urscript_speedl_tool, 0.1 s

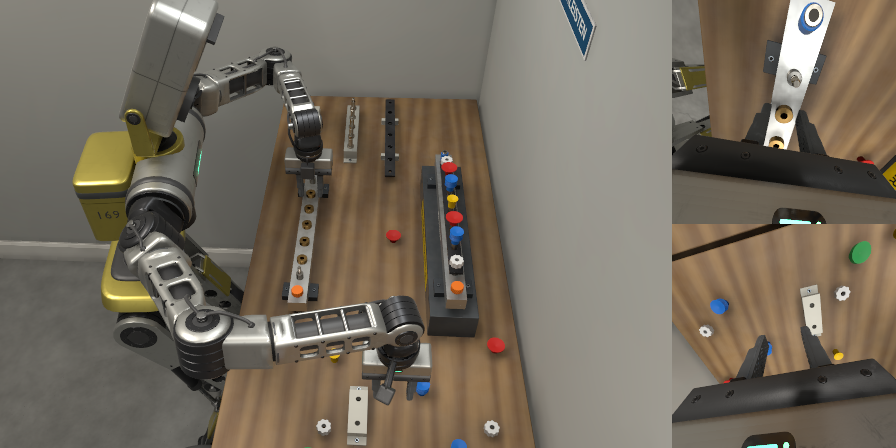R 85 981 561, 0 100 0, -100 0 6, 46. L -80 1054 1163, 0 100 0, 100 0 -6, 35. Base. Camera 1113, -1 71 70, 100 2 0

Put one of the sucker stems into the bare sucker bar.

speedl(in_tool([0.000, 0.000, 0.000, 0.00, 0.00, 0.00]), a=5) # right
rq_move(148) # right
speedl(in_tool([0.000, 0.002, -0.049, 0.00, 0.00, 0.00]), a=5) # left
rq_move(173) # left
set_base([0.000, 0.000, 0.00])
